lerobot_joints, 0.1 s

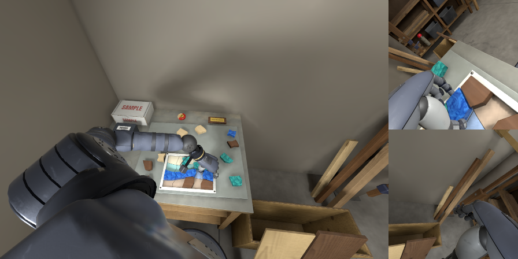R joints 52 73 -25 118 -109 90 -146, 487 -363 438, 0 0 -100, 100 0 0, 96, tips 15 -12 123, 21 106 124, 4 106 125, -13 107 122, -28 104 102. L joints 14 53 -49 105 70 -43 -41, 383 190 35, 0 0 -100, -35 94 0, 31, tips 15 -15 124, 15 -77 125, 7 -44 63, -10 -43 56, -22 -42 51. Torso joints 828. Head 40 50. Camera 109 50 735, 49 41 -77, 64 -77 0
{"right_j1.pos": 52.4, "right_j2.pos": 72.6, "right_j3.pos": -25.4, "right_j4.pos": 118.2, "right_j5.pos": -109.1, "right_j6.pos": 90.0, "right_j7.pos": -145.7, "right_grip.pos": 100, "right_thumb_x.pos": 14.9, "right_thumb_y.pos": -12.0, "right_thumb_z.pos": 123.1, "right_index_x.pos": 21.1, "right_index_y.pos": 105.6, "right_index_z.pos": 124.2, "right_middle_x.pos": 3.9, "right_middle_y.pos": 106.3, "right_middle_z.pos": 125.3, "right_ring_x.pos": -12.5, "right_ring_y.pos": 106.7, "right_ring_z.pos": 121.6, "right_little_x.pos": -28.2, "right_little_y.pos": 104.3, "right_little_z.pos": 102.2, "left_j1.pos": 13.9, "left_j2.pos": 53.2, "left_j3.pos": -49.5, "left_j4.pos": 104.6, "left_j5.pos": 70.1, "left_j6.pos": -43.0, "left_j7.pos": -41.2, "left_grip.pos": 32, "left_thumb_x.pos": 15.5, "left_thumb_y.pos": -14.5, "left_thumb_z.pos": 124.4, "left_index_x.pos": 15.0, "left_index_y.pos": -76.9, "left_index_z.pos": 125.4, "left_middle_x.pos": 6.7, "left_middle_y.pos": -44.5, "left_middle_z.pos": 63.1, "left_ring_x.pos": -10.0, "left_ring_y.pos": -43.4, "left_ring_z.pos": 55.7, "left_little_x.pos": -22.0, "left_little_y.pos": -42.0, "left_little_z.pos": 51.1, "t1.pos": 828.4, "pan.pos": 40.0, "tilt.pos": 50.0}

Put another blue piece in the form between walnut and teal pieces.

{"right_j1.pos": 52.4, "right_j2.pos": 72.5, "right_j3.pos": -25.4, "right_j4.pos": 118.2, "right_j5.pos": -109.1, "right_j6.pos": 90.0, "right_j7.pos": -145.7, "right_grip.pos": 100, "right_thumb_x.pos": 14.9, "right_thumb_y.pos": -12.0, "right_thumb_z.pos": 123.1, "right_index_x.pos": 21.1, "right_index_y.pos": 105.6, "right_index_z.pos": 124.3, "right_middle_x.pos": 3.9, "right_middle_y.pos": 106.3, "right_middle_z.pos": 125.3, "right_ring_x.pos": -12.6, "right_ring_y.pos": 106.7, "right_ring_z.pos": 121.6, "right_little_x.pos": -28.2, "right_little_y.pos": 104.3, "right_little_z.pos": 102.2, "left_j1.pos": 14.0, "left_j2.pos": 53.2, "left_j3.pos": -49.6, "left_j4.pos": 104.4, "left_j5.pos": 70.4, "left_j6.pos": -43.1, "left_j7.pos": -41.5, "left_grip.pos": 35, "left_thumb_x.pos": 15.5, "left_thumb_y.pos": -12.6, "left_thumb_z.pos": 124.4, "left_index_x.pos": 15.0, "left_index_y.pos": -78.9, "left_index_z.pos": 125.4, "left_middle_x.pos": 6.7, "left_middle_y.pos": -44.6, "left_middle_z.pos": 63.1, "left_ring_x.pos": -10.1, "left_ring_y.pos": -43.7, "left_ring_z.pos": 55.4, "left_little_x.pos": -21.6, "left_little_y.pos": -42.0, "left_little_z.pos": 51.2, "t1.pos": 828.4, "pan.pos": 40.0, "tilt.pos": 50.0}
